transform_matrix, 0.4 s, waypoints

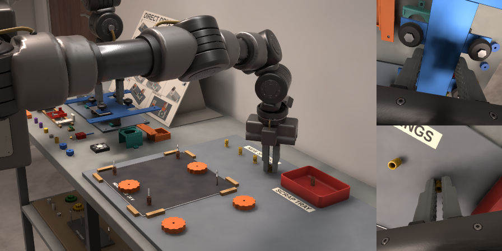R 683 -65 889, 6 8 -100, 75 -66 0, 9. L 402 277 975, 0 0 -100, -99 -13 0, 44. Camera 15 -1104 1456, 38 86 -36, 91 -41 -1
right matrix: 0.657 0.751 0.063 0.683 0.747 -0.660 0.076 -0.065 0.099 -0.002 -0.995 0.889; gripper: 0.009
left matrix: 0.131 -0.991 0.002 0.402 -0.991 -0.131 -0.004 0.277 0.004 -0.001 -1.000 0.975; gripper: 0.044

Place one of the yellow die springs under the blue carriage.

right matrix: 0.658 0.750 0.065 0.678 0.746 -0.662 0.076 -0.066 0.100 -0.001 -0.995 0.919; gripper: 0.005
left matrix: 0.131 -0.991 0.002 0.402 -0.991 -0.131 -0.004 0.276 0.004 -0.002 -1.000 0.976; gripper: 0.034
